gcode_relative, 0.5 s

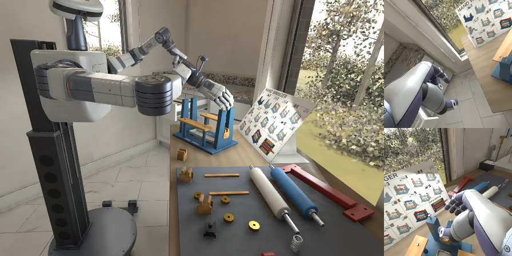R 661 -40 1061, 55 39 -74, 62 -79 4, 41, tips 15 19 124, 21 75 125, 4 76 125, -13 76 122, -28 78 109. L 470 350 1150, 0 0 -100, -98 -20 0, 25, tips 15 -19 124, 15 -75 125, 6 -43 74, -10 -41 66, -22 -39 60. Base. Camera 449 -893 1258, 8 93 -35, 100 -7 4

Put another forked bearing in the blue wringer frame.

T1 G91 G1 X-23.1 Y-40.1 Z6.5 A0.1 B0.5 C18.2 S41.6
T2 G91 G1 X0.0 Y0.0 Z0.0 A0.0 B0.0 C0.0 S25.3
